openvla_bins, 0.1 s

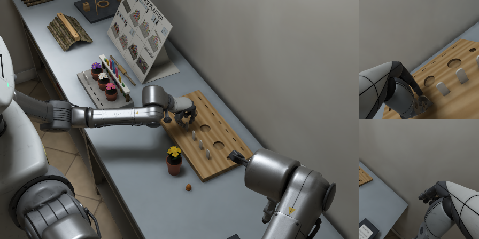R 227 176 953, -2 68 73, 79 -43 43, 104, tips 9 -10 133, 25 112 135, 7 113 135, -11 113 131. L 29 13 1708, 9 62 78, -87 44 -25, 5, tips 16 -35 134, 17 -66 135, 7 -47 80, -11 -43 71. Base. Camera 1327, 2 -68 -73

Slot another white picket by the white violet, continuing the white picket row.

128 128 128 128 128 128 255 128 128 128 128 128 128 128 128 128 128 128 128 128 128 128 128 128 128 10 128 127 128 128 129 128 128 128 128 128 128 128 128 128 128
